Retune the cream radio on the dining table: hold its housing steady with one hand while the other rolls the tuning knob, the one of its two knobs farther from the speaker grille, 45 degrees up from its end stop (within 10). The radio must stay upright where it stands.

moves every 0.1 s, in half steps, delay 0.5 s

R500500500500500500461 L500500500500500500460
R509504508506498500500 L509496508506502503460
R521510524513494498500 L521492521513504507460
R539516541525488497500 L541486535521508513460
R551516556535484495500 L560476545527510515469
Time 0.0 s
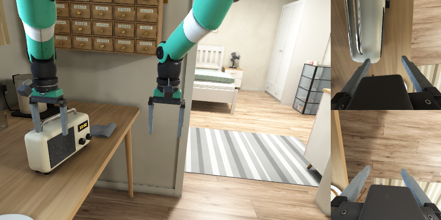C520 R503576406500600500600500490080e526472369 L411582409500600500600500490080e432476373

R557514562541480495500 L573468546530512515500
R560510562542478494500 L581468543533512512500
R556502558544476493500 L584470537531514508500
R553496552542474491500 L587472532531514505500
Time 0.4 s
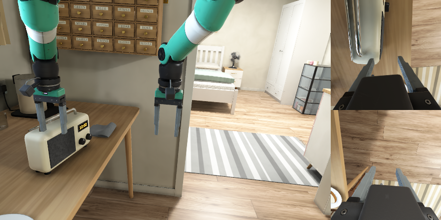C520 R505577408500600504600500492045e527472368 L413581411498600504599503489054e434478370

R547490546541472490500 L586472523528514503500
R543484539540472491500 L586470518527514498500
R538480532538470490500 L585466511525514494500
R533476524538470490500 L583464504524514493500
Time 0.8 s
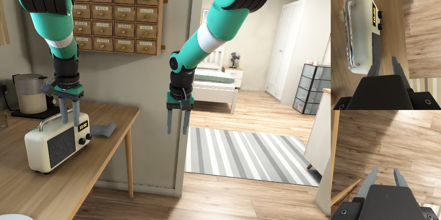C520 R514579418501596527600498504041e533477363 L425576419490597521598514484030e445483358

R527472518537468488500 L583460498523514491500
R523468511537468488500 L579454494524514490500
R517466503535468487500 L576448488523514488500
R511464494532466487500 L573440485521514487500
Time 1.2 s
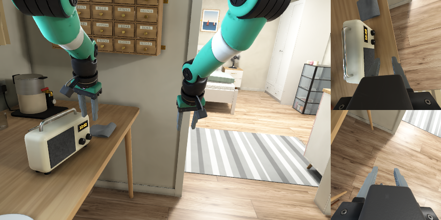C520 R522577426500587549598490518041e539481356 L440571423491592538596519478030e450485347

R504462487531466486500 L571436482521514487500
R501460482530464487500 L568430480523512486500
R497460475530464487500 L563428475521512484500
R491458469528462486500 L561426473521512484500
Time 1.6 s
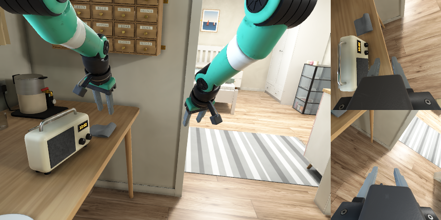C520 R527573429495575566592478533041e544484347 L454564422499586551595517473030e450485337

R486458461528462486500 L556424471518514484500
R480460452525462486500 L555424470518514484500
R477462444523460486500 L552422467517514483500
R473464439523460486500 L551420466515514481500
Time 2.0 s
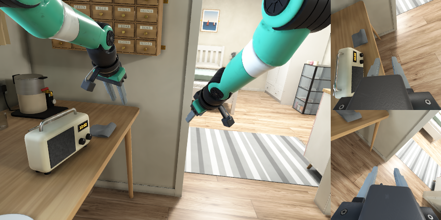C520 R528567426486563576581464546041e548485338 L465553419509579561594514468030e447484327

R468468432521458484500 L546420464514514483500
R464470425520458486500 L542418463514514483500
R465472427517462486500 L538426464513512484500
R470478434513468490500 L529438470510510484500
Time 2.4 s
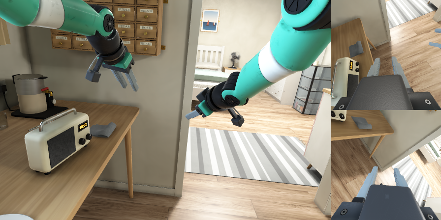C520 R525560419473553581566449555041e550485328 L475540414521571568592509462030e441481318

R480486455510478493500 L521458479
R488494477 L510478490503504494500
R496498493
R499498499500498500500 L501498501
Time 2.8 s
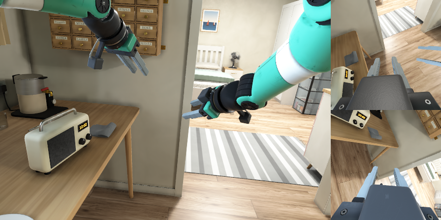C520 R520554408458546578546437562041e551484317 L483526408533562571590504456030e434477312

hold
hold
hold
hold
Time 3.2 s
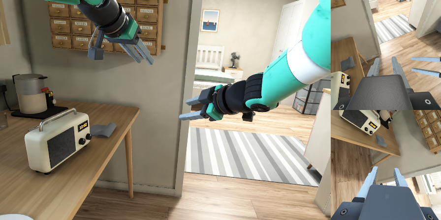C520 R516552400450544575535432564041e551482311 L486519404539558572588500452030e428475310

B502503501
B506509504
B513519509
B520529514
B526539518
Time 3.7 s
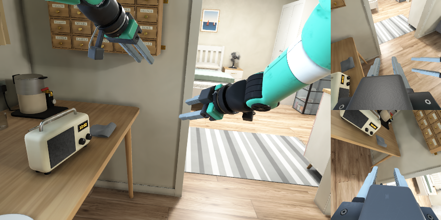C520 R516552400450544574535432564041e551482310 L486519404539558572588500452030e429475310

B530546521
B534552524
B537556526
L500500500 B538558527
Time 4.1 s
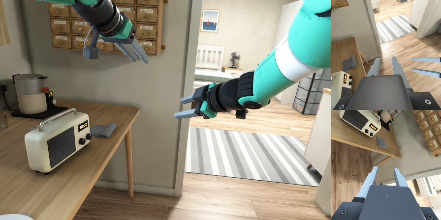C520 R511552404448544573534432565041e548482314 L481519408538558572589500454030e426475311

B538559527
B537558527
B536555525
B533549523
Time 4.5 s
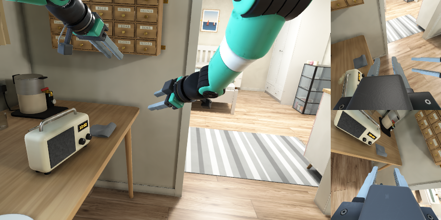C520 R488552419444544570530432567041e532482330 L458519421533557575591500459030e411475320

B528542520
B523535516
B517526512
B511516508
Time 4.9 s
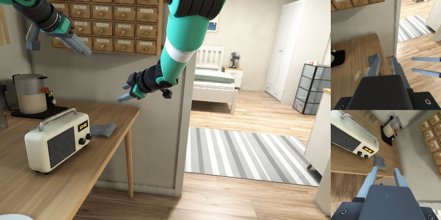C520 R459552435439544565524432569041e510482350 L429519435528557577594500466030e390475331

hold
hold
hold
hold
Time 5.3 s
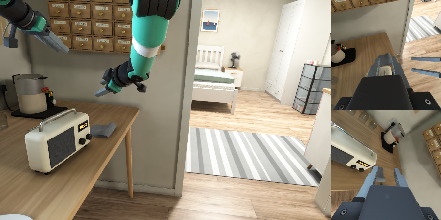C520 R439552445435544562521432570041e493482364 L409519443523558578596500471030e373475338

hold
hold
R500506500e500506500 L500506500e500506500
R500518500e500518500 L500518500e500518500
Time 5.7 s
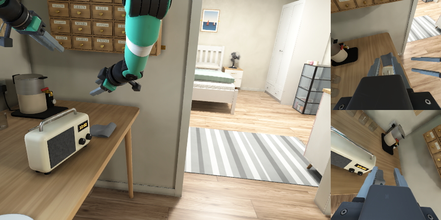C520 R435552447435544561520432570041e489482367 L405519445523558579596500472030e370475340

R500532500e500532500 L500532500e500532500
R500544500e500544500 L500544500e500544500
R500554500e500552503 L500554500e500550500
R500564500e497556509 L500564500e501554501
R500562500e499556507 L500562500e501554501
R500558500e499554504 L500558500e500554500
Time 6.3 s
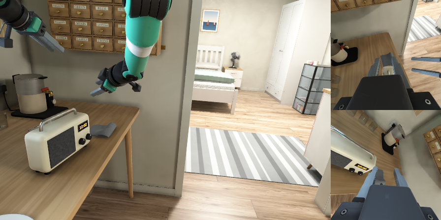C520 R435553447435544561520432570041e489483367 L405520445523558579596500472030e370476340

R500554500e500552500 L500552500e500552500
R500554500e500552500 L500554500e500552500
R500550500e501552499 L500550500e500552500
R499552499e501552499 L500552500e500552500
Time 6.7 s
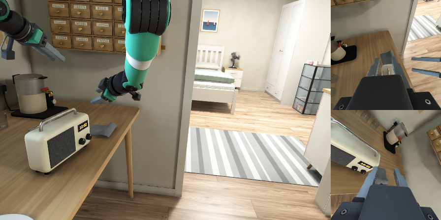C520 R435562447435544562520432570041e488491368 L405529445523557579596500472030e370484340

R499552499e500552500 L500552500e500552500
R500552500e500552500 L500552500e500552500
R500552500e500552500 L500550500e500552500
R500552500e501552499 L500550500e500552500
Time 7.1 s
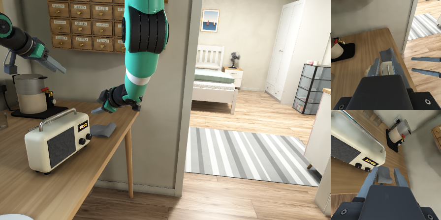C520 R435572447435544562520432570041e488500368 L405538445523557579596500472030e370493340

R500550500e501552499 L500550500e500552500
R500552500e500552500 L500552500e500552500
R500552500e500552500 L500552500e500552500
R500552500e500552500 L500552500e500552500
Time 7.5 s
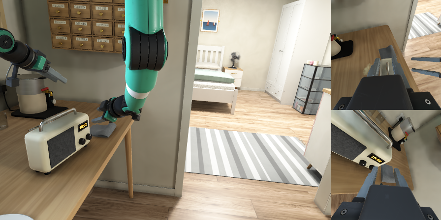C520 R435580447435544561520432570041e488509368 L405547445523558579596500472030e370502340

R500552500e500552500 L500552500e500552500
R500548500e500552497 L500548500e500552500
R500540500e503550491 L500540500e499552499
R500528500e503538489 L500528500e499540499
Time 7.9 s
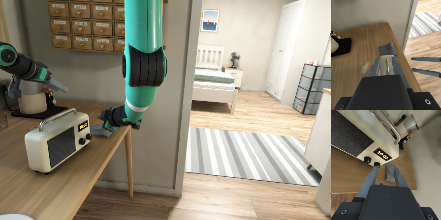C520 R435589447435544562520432570041e488518368 L405556445523558579596500472030e370511340

hold
hold
hold
R499502501 L500504500
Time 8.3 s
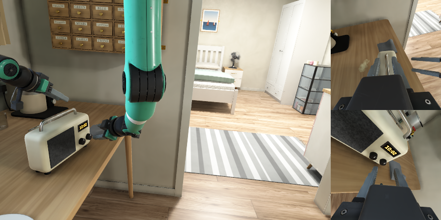C520 R435598447435544562520432570041e488527368 L405565445523557579596500472030e370520340

R492506509 L500510497497500500500
R483512520 L499520493496500501500
R471520533 L499534490492500503500
R459526541 L497546486489500503500
